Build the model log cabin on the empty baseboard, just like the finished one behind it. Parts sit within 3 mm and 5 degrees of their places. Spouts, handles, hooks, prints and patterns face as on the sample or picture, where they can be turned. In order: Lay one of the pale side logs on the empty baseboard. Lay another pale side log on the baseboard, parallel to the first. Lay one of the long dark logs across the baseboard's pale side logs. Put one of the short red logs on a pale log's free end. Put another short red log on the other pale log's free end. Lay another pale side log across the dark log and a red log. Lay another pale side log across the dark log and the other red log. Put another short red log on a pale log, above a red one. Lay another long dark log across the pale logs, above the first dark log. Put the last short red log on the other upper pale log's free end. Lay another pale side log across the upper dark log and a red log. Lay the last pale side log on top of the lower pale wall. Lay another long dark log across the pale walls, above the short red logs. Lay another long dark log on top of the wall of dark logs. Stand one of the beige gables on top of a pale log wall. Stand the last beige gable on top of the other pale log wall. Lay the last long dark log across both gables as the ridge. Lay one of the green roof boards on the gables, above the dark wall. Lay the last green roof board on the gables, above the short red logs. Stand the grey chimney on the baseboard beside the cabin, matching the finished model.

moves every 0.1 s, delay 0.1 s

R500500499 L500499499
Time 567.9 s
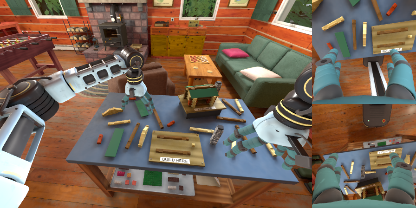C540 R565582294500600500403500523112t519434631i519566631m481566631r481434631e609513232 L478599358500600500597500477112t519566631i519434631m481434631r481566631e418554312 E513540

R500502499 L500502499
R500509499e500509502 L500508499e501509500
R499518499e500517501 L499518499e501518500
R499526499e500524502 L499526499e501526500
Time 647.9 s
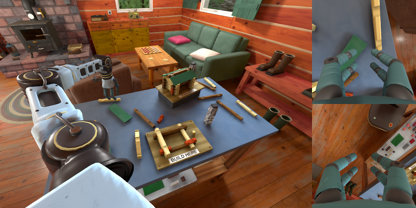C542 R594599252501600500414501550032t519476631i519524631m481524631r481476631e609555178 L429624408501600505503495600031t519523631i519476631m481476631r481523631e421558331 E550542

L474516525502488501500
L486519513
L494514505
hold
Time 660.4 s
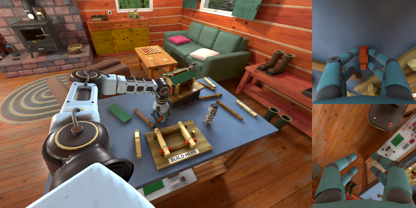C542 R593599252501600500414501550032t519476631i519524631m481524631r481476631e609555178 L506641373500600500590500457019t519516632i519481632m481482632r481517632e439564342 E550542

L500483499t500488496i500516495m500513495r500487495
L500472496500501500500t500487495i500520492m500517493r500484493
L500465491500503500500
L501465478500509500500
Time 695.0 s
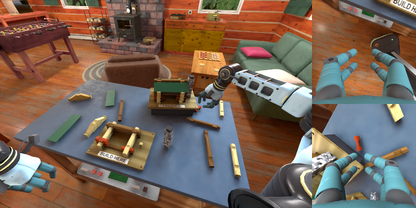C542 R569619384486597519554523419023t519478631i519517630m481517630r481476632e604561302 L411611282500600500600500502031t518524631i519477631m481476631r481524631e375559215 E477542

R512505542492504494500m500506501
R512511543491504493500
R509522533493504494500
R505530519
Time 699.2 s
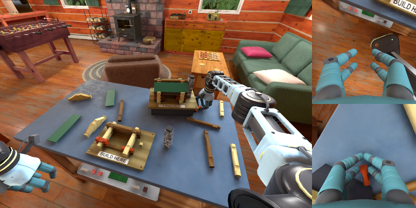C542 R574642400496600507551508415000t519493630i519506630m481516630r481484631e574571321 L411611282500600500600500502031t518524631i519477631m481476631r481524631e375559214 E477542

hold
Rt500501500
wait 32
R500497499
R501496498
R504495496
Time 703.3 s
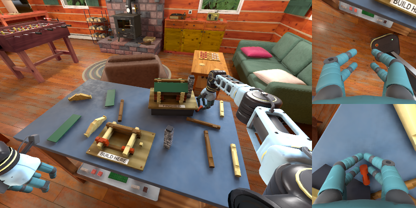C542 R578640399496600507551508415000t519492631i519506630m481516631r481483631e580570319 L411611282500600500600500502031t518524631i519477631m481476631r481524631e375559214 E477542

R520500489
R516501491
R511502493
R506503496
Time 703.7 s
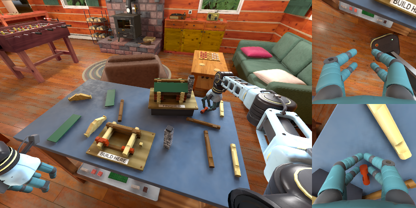C542 R584641396496600507551509415000t519493631i519506630m481516631r481483631e585570316 L411611282500600500600500502031t518524631i519477631m481476631r481524631e375559214 E477542

R502503497
hold
hold
hold
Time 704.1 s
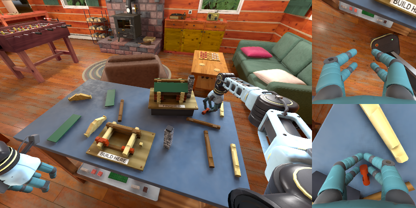C542 R586642395496600507551508415000t519493631i519506630m481516631r481483631e586570316 L411611282500600500600500502031t518524631i519477631m481476631r481524631e375559214 E477542

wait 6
Ri500498499r500504499
R500498499t500494501i500506501m500502500r500498500
Rt500482501i500519501m500511500r500489500
Rt500476500i500526500m500516500r500484500
Rt500481500i500522500
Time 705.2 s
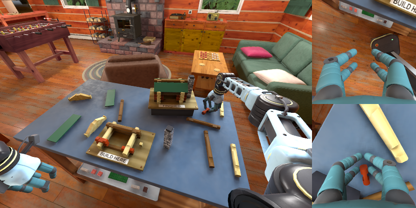C542 R586642395496600507551508415017t519482632i519515631m481521631r481478631e585570316 L411611282500600500600500502031t518524631i519477631m481476631r481524631e375559214 E477542

Rm500509500
R499497498t500496500
R498495497
R496493495500498499500
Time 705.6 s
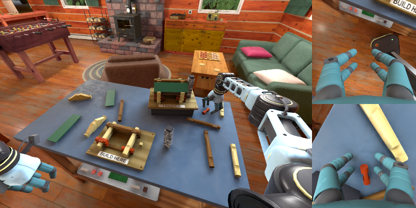C542 R585641395496600507551508415049t519468631i519532631m481532631r481468631e586570316 L411611282500600500600500502031t518524631i519477631m481476631r481524631e375559214 E477542

R494492492499496499500
R492493488497494498500
R490495485496492498500
R489499485496492497500
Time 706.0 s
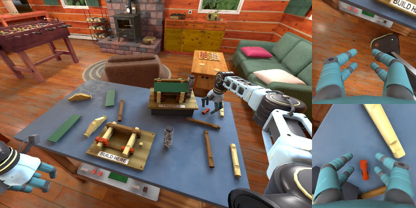C542 R583639392497600505556506417050t519467631i519533631m481533631r481467631e589569314 L411611282500600500600500502031t518524631i519477631m481476631r481524631e375559214 E477542

R489502486497492498500
R492504489497494498500
R495504492498496499500
R497503496
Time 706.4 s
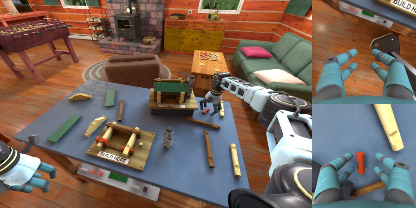C542 R580640388500600501563501423050t519467631i519533631m481533631r481467631e591569313 L411611282500600500600500502031t518524631i519477631m481476631r481524631e375559214 E477542

hold
hold
hold
R500501498
R500502498
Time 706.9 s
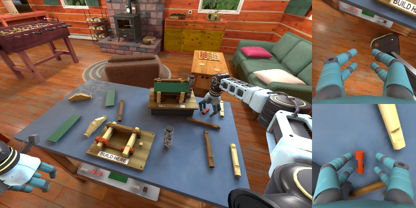C542 R579641388500600500564500423050t519467631i519533631m481533631r481467631e591569313 L411611282500600500600500502031t518524631i519477631m481476631r481524631e375559214 E477542

R502502497
R503500495
R503498495
R503497495
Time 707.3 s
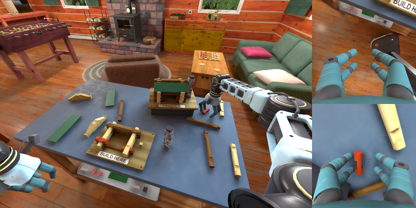C542 R580642387500600500564500423050t519467631i519533631m481533631r481467631e592569312 L411611282500600500600500502031t518524631i519477631m481476631r481524631e375559214 E477542

R503496495
R503496495
R503496495
R503496495
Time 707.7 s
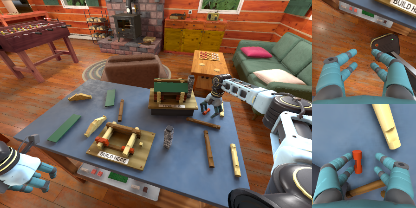C542 R581641385500600501564500423050t519467631i519533631m481533631r481467631e594568311 L411611282500600500600500502031t518524631i519477631m481476631r481524631e375559214 E477542

R503496495
R503496495
R503496495
R504496495
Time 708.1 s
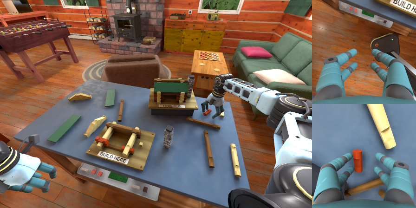C542 R582640384500600501564500423050t519467631i519533631m481533631r481467631e596567310 L411611282500600500600500502031t518524631i519477631m481476631r481524631e375559214 E477542

R504496494
R503496494
R502493496
R501489498
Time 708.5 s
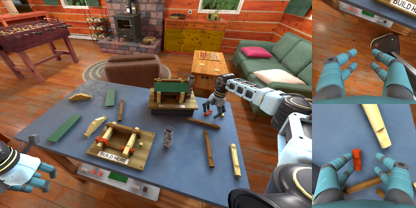C542 R584638382500600500564500423050t519467631i519533631m481533631r481467631e598567308 L411611282500600500600500502031t518524631i519477631m481476631r481524631e375559214 E477542

R500486499
R500486499
R500490498
hold
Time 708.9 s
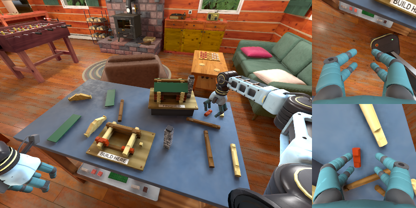C542 R584634382500600500564500423050t519467631i519533631m481533631r481467631e598565308 L411611282500600500600500502031t518524631i519477631m481476631r481524631e375559214 E477542

hold
hold
R498500501t500505500i500495500m500495500r500505500
R496500504
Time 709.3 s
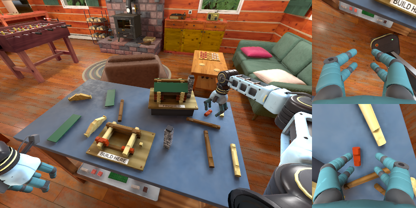C542 R584634382500600500564500423048t519468631i519532631m481532631r481468631e598565308 L411611282500600500600500502031t518524631i519477631m481476631r481524631e375559214 E477542

R493500507t500505500i500495500r500505500
R491500508t500506500i500495500m500495500r500505500
R492501507500499500500i500495500m500495500r500505500
R494501505t500501500i500499500m500499500r500501500
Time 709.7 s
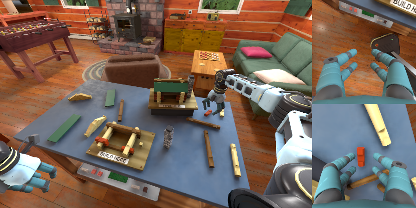C542 R581634385500600500564500423035t519475631i519526631m481526631r481474631e595566310 L411611282500600500600500502031t518524631i519477631m481476631r481524631e375559214 E477542

R497500503t500504499i500493499m500494499r500507499
Rt500501500i500499500m500500501r500501500
R500499499t500504499i500494499m500495499r500505499
Rt500499500i500501500m500500501r500499500
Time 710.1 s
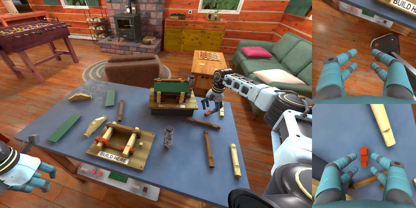C542 R580634386500600500565500424028t519478631i519522631m481523631r481478631e593567311 L411611282500600500600500502031t518524631i519477631m481476631r481524631e375559214 E477542

Ri500501500
R500500499m500501500
R500506499
R500512499
R500515498
R500514498
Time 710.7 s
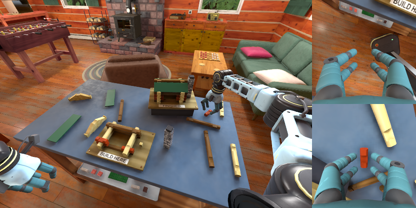C542 R581637386500600500565500424031t519476631i519523631m481523631r481477631e593568312 L411611282500600500600500502031t518524631i519477631m481476631r481524631e375559214 E477542

R500511498
R500508499
hold
hold
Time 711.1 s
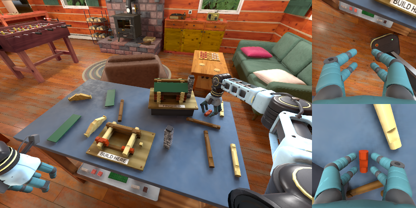C542 R581641386500600500565500424031t519476631i519523631m481523631r481477631e592569312 L411611282500600500600500502031t518524631i519477631m481476631r481524631e375559214 E477542

hold
hold
R500500499t500505500i500496500m500496500r500504500
R500501499
Ri500496500m500496500r500504500
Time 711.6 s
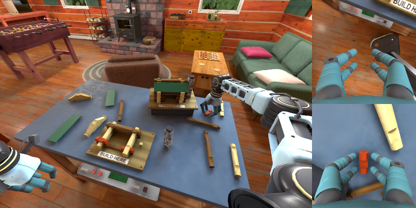C542 R581642386500600500565500424025t519480631i519521631m481521631r481479631e592569312 L411611282500600500600500502031t518524631i519477631m481476631r481524631e375559214 E477542

Rt500505500i500496500m500496500r500504500
Ri500496500m500496500r500504500
Rt500504500i500496500m500496500r500504500
R500498499t500499500i500501500m500499500r500501500
R500496498t500504498i500494498m500495498r500505498
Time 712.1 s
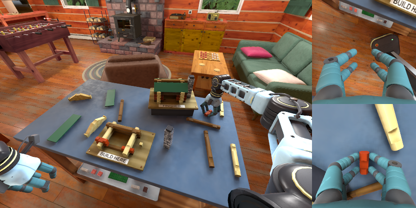C542 R581642386500600500565500424019t519483631i519518631m481518631r481482631e592569312 L411611282500600500600500502031t518524631i519477631m481476631r481524631e375559214 E477542

R499489497t500508497i500488496m500489496r500511496
R498481494t500511496i500483494m500484494r500516494
R495472486i500484494
R491464478500501500500
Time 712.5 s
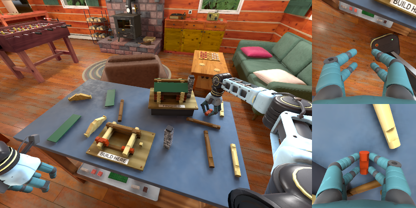C542 R580638385500600500565500424016t519485630i519517631m481516631r481484630e595567310 L411611282500600500600500502031t518524631i519477631m481476631r481524631e375559214 E477542

R481460471500503500500
R470459467499506500500
R458464468499509500500
R449469471499511500500
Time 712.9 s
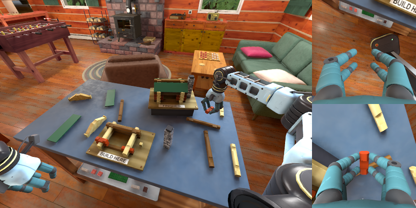C542 R573624375500600501561501421016t519485630i519517631m481516631r481484630e602562304 L411611282500600500600500502031t518524631i519477631m481476631r481524631e375559215 E477542

R443475475499513500500e494495507
R440479476499514500500e488495513
R438483477499515501500
R437487477499515501500
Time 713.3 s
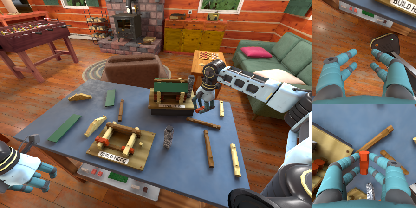C542 R553615366501600501548500412016t519485630i519517631m481516631r481484630e600561307 L411611282500600500600500502031t518524631i519477631m481476631r481524631e375559215 E477542

R437491478499515501500
R436495479500515501500
R436498479500515500500
R436501479500515500500
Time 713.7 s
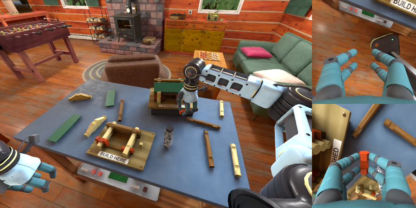C542 R530612359501600500530500405016t519485630i519517631m481516631r481484630e590562315 L411611282500600500600500502031t518524631i519477631m481476631r481524631e375559215 E477542

R437503478500515501500
R438505477500516501500e457503520
R439507475500517501500e457503517
R441508473500518501500
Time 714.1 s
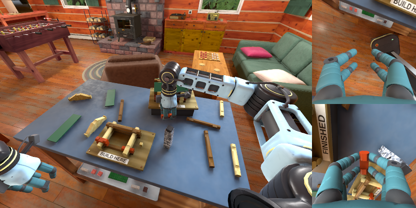C542 R507614351501600500511500401016t519485630i519517631m481516631r481484630e575563322 L411611282500600500600500502031t518524631i519477631m481476631r481524631e375559214 E477542

R445511468500519501500
R448513463500520501500
R451514458500520501500
R453513457500518501500
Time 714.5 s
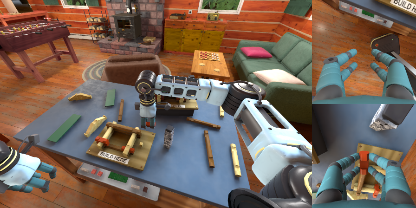C542 R487618340501600500487500401016t519485630i519517631m481516631r481484630e560566325 L412611282500600500600500502031t518524631i519477631m481476631r481524631e375559214 E477542

R455509459500512501500
R459505465500507501500
R468505474
R479508483
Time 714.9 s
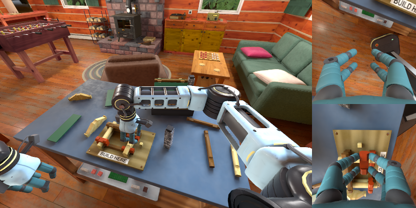C542 R471621326501600501473501404016t519485630i519517631m481516631r481484630e546568325 L412611282500600500600500502031t518524631i519477631m481476631r481524631e375559215 E477542

R490507491
R497503496
hold
hold
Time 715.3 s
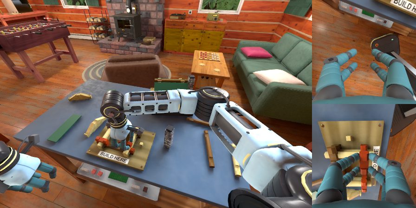C542 R467623323500600500473500404016t519485630i519517631m481516631r481484630e543569325 L412611282500600500600500502031t518524631i519477631m481476631r481524631e375559214 E477542

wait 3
R502500500
R503500500
hold
hold
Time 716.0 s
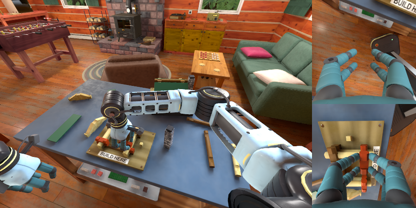C542 R467623323500600500473500404016t519485630i519517631m481516631r481484630e544569325 L412611282500600500600500502031t518524631i519477631m481476631r481524631e375559214 E477542

hold
R502505500499499500500
R502510500498498501500
R502514500
R502514500
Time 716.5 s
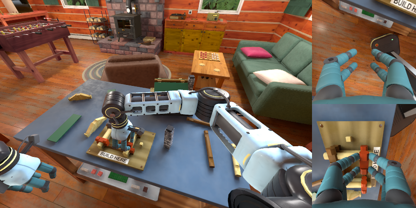C542 R467626323500600499474499403016t519485630i519517631m481516631r481484630e544571324 L412611282500600500600500502031t518524631i519477631m481476631r481524631e375559214 E477542

R502512499
R501510499
R501508499
R501506500
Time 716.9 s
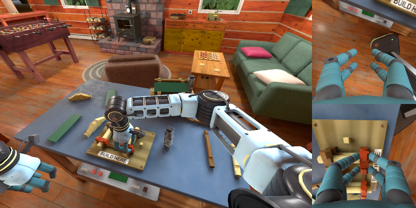C542 R467630323500600498474498403016t519485630i519517631m481516631r481484630e544573324 L412611282500600500600500502031t518524631i519477631m481476631r481524631e375559214 E477542

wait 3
Rt500504498i500492497m500492497r500507497
R501501499t500501500i500501500m500501500r500499500
Rt500498500i500502500m500502500r500498500
Rt500496500i500504500m500504500r500496500
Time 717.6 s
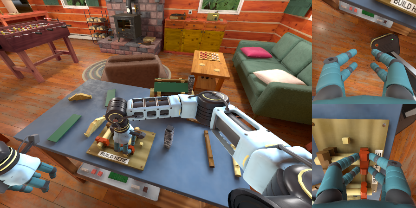C542 R467631323499600499474498403018t519484630i519518631m481518631r481483630e544573324 L412611282500600500600500502031t518524631i519477631m481476631r481524631e375559215 E477542

R501499499t500494500i500505500m500505500r500495500
R502496500t500493500i500505500m500505500r500494500
R505489502t500496500i500503500r500497500
R510484506i500501500
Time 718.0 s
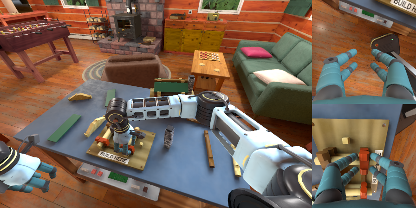C542 R468631323500600498474498403030t519477631i519523631m481522631r481477631e545573324 L412611282500600500600500502031t518524631i519477631m481476631r481524631e375559214 E477542

R522483515
R534485523500499500500
R544486531500497500500
R549485536500494500500
